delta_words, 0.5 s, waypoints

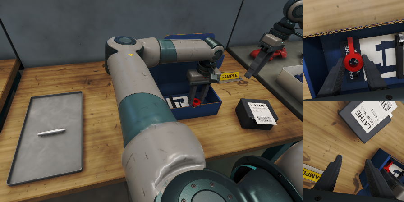R 442 441 656, -20 98 -4, -77 -18 -61, 52. L 232 586 628, 0 100 0, -98 0 -22, 40. Base. Camera 612, 4 69 73, 100 -5 0

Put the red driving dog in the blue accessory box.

R right 0 L left 2 near 1 tipaway 0 close 11 B500500500
